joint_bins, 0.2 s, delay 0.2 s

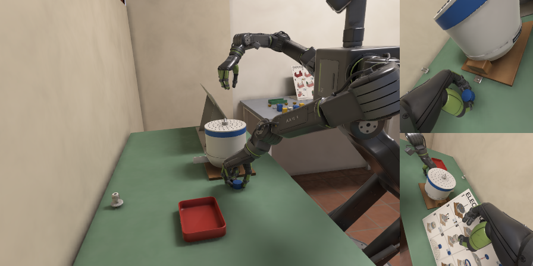R joints 137 63 -123 113 112 -55 0, 445 -220 271, 0 1 -100, 72 69 1, 32, tips 15 23 124, 23 70 125, 6 70 125, -10 40 66, -22 39 59. L joints 95 62 -122 114 49 -33 49, 465 230 16, 1 -1 -100, -90 44 -2, 23, tips 14 -27 124, 24 -65 125, 6 -66 125, -10 -43 56, -22 -42 51. Torso joints 398. Base. Camera 535 1030 457, 5 -95 -31, -100 -3 -7

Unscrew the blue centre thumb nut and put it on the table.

128 128 128 129 128 128 128 85 128 128 128 128 128 128 128 128 128 128 128 128 128 128 128 134 130 128 132 135 124 124 91 128 131 128 128 125 128 128 125 128 128 128 128 128 128 128 128 128 128 128
